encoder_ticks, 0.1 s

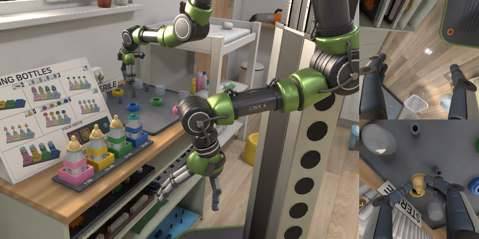R joints 55 15 66 -14 -43 -159, 379 -672 75, 0 -1 -100, -36 93 -1, 21, tips 0 -21 145, 12 18 146, -12 18 146. L joints 0 -29 107 0 -100 0, 258 219 48, 30 0 -95, -95 0 -30, 126, tips 0 75 145, 12 -74 147, -12 -74 147. Torso joints 713. Base. Camera 429 911 592, -18 -89 -41, -98 17 5
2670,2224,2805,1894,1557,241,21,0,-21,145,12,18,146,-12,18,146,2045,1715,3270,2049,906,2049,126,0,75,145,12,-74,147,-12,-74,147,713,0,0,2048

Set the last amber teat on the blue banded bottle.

2616,2125,2967,1866,1478,290,7,0,-12,142,12,10,144,-12,10,144,2043,1715,3270,2050,906,2050,126,0,75,145,12,-74,147,-12,-74,147,713,0,0,2048
